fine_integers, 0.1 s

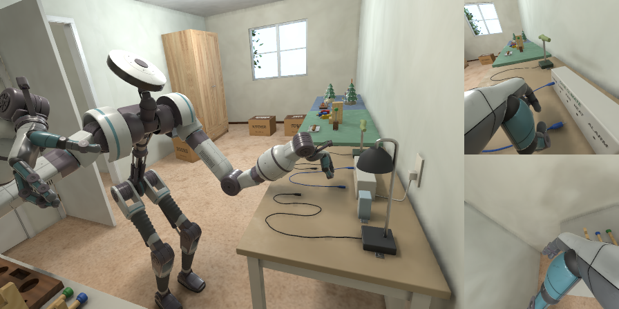R 552 -473 428, 75 46 -48, 27 -87 -41, 119, tips 21 -14 152, 30 130 154, 6 130 155. L 833 448 64, 41 11 -91, 26 -97 0, 13, tips 24 -35 133, 26 -82 135, 9 -55 93. Base. Camera 1152 -624 609, -61 71 -35, 78 62 -11
55206,-47251,42820,-23308,-752,-12036,11900,2128,-1356,15191,2995,12956,15361,574,13024,15452,83279,44801,6429,-29841,-3941,-6614,1335,2434,-3470,13307,2569,-8216,13499,888,-5474,9252,0,0,0

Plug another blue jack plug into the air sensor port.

55199,-47242,42823,-23304,-757,-12032,11900,2125,-1353,15192,2996,12954,15362,572,13022,15453,85228,45254,4302,-30448,-4174,-4296,1360,2369,-3387,13269,2545,-8203,13499,889,-5476,9265,3,2,-2
